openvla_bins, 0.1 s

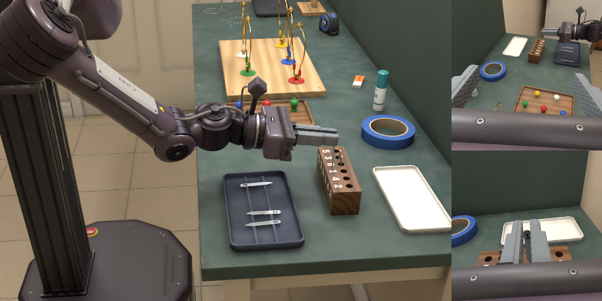R 183 -24 946, 99 8 9, 3 53 -84, 8. L 96 -439 1256, 32 72 -61, -95 25 -20, 110. Camera 615, -2 -85 -53

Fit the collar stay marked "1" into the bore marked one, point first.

130 128 128 128 128 128 13 128 128 128 128 128 128 255
